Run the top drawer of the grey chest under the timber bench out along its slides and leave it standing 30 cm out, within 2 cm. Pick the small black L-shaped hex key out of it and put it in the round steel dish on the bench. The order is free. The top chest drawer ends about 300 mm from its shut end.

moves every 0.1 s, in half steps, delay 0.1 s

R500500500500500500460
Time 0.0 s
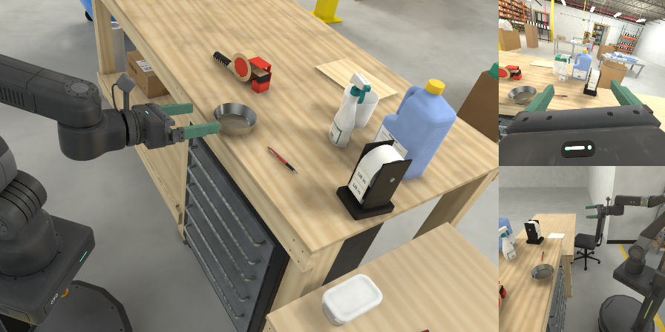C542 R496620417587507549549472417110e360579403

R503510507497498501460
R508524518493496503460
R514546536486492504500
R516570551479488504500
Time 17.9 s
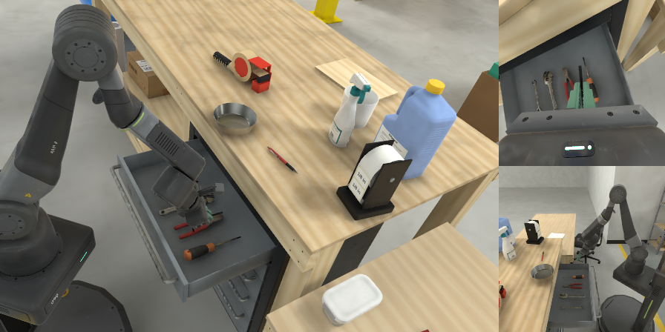C542 R504719437538584539536526410005e443585411

R492416544491464507500
R493414551489466507500
R495416560485468505500
R500422567484470504500
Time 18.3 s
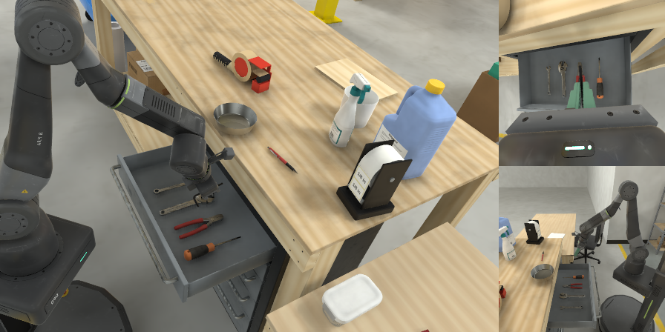C542 R503701447523588541557523421005e429580411

R503430576485474502500
R506440585486476504500
R507450590487478502500
R509460594488478500500
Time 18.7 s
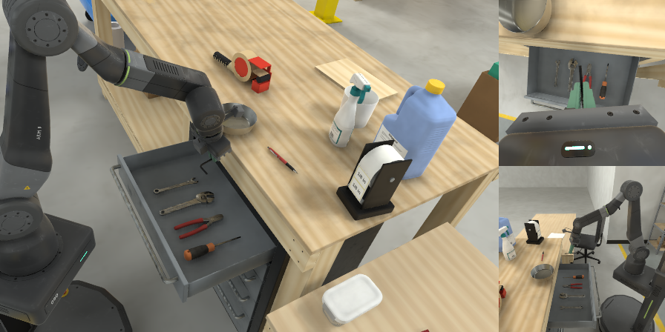C542 R504686465513593534571515431005e424579415

R512468598489480498500
R514476601490482497500
R513486603492482498500
R515492604495482497500
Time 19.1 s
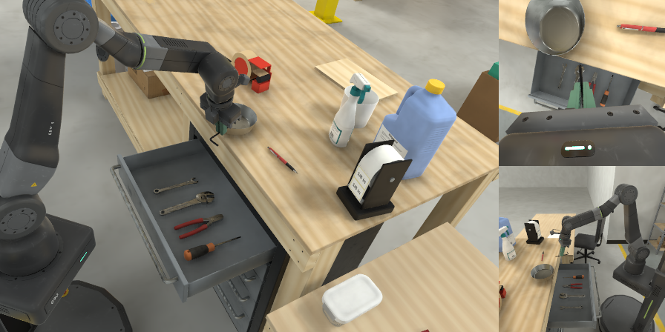C542 R507680486510596527580509441005e428582426

R518496603496484495500
R518500603496484495500
R515504600496484495500
R515504593497486493500
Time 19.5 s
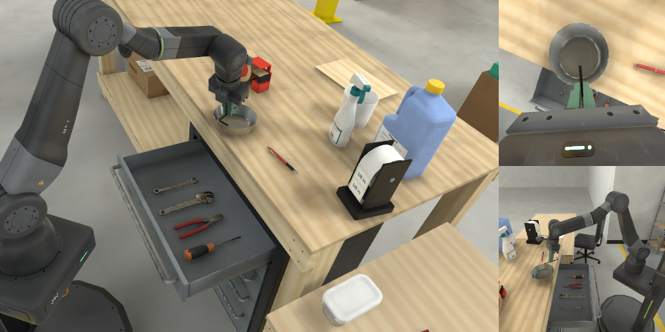C542 R511680509509597524587504452005e435590440

R512504574499488495500
R507502551500492496500
R504500525
R500498507501498498500
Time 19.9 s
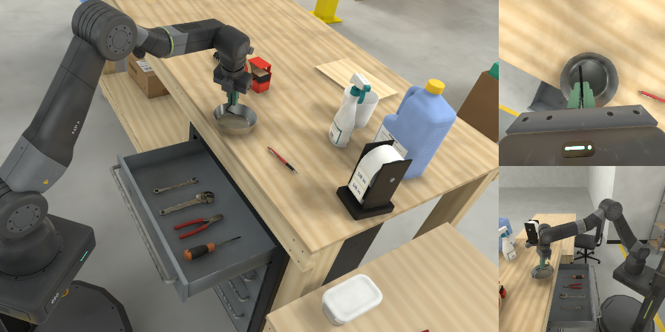C542 R513681524510597523591500458005e439599451

hold
R498498499
hold
R498508499
R499524497
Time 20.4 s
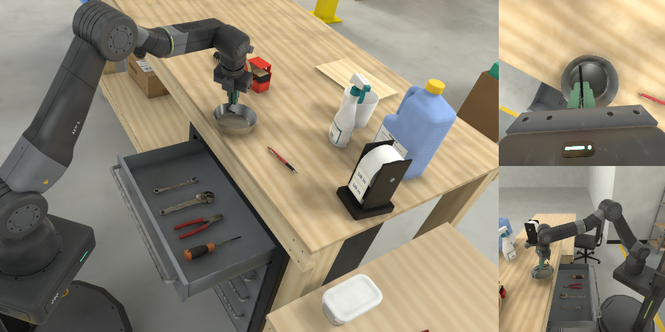C542 R513681524511597523591500459005e439599452

R500544496
R502562497
R499562497
R499548497
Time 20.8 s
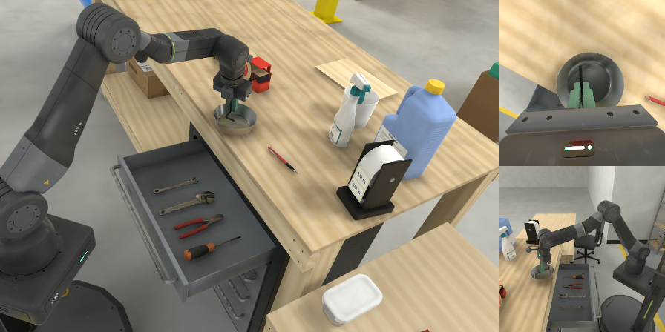C542 R514690524511597523591500459005e441602454

R499532497
R499524497
R497516498
hold
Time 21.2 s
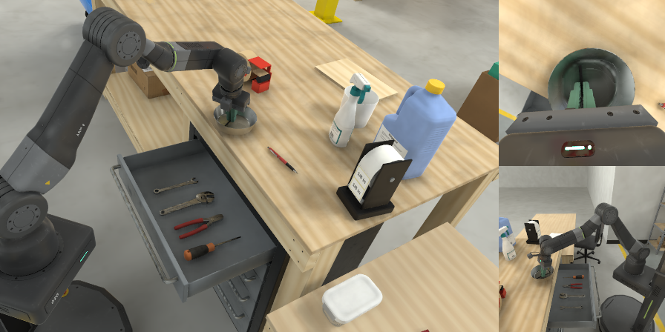C542 R514699524511597523591500459005e443604456

hold
hold
R498498499500500500513
hold
hold
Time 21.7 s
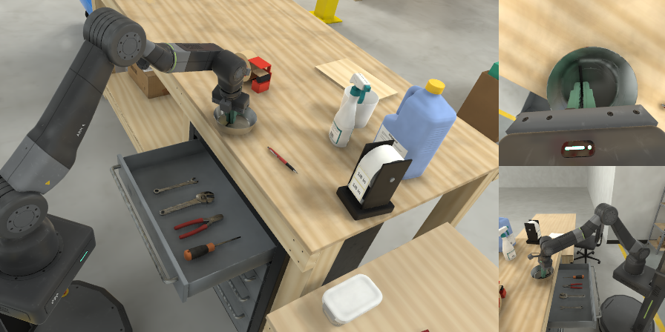C542 R514700524511597523591500459006e443604456

hold
R499496497
R499484497
R499468497
R497442493
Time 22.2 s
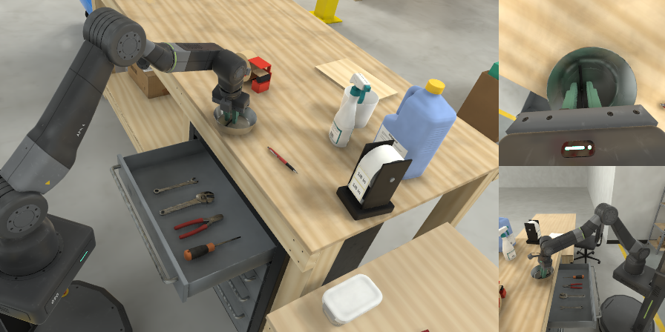C542 R514699524511597523591500459018e442604456

R494422487
R488412477
R484414467500500500540
R481420461500500500540
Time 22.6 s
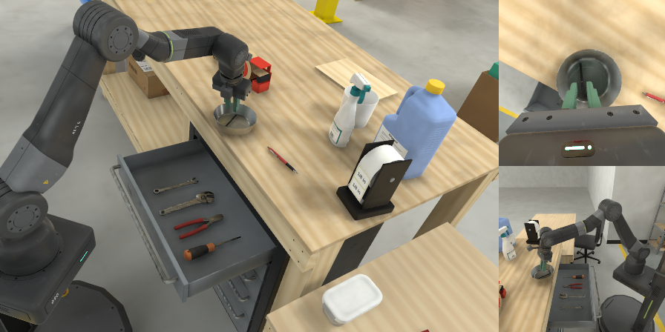C542 R513684522511597524591500459018e439598451

R483430462500500500540
R487448471500500500530
R490468482
R493486491
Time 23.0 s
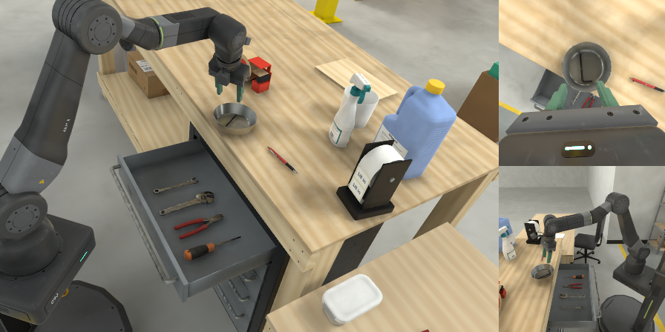C542 R510669514511596524591500459058e433591443

hold
hold
hold
hold
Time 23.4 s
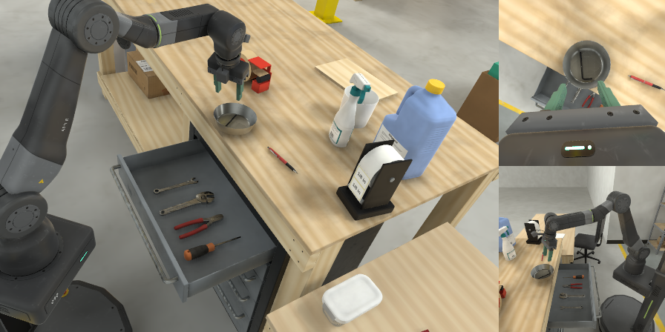C542 R509668514511597524591500459060e433590442

hold
hold
hold
hold
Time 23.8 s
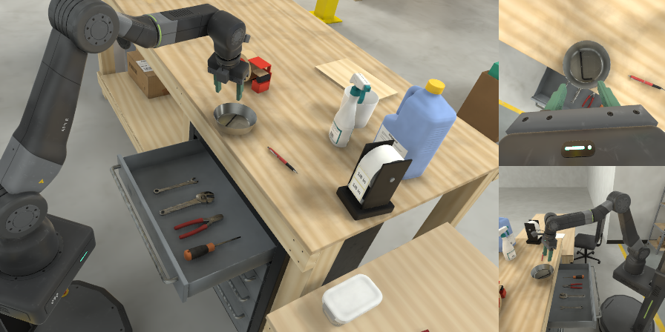C542 R509668514511597524591500459060e433590442

hold
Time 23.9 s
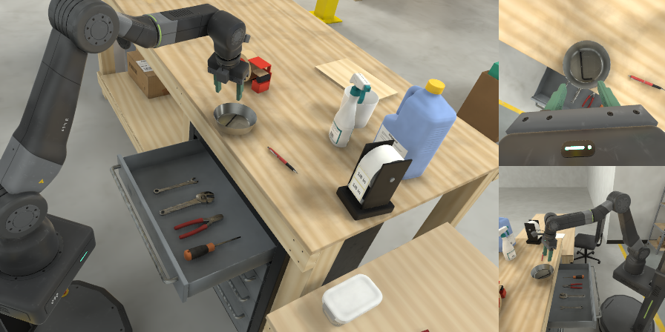C542 R509668514511597524591500459060e433590442

R499498497
done
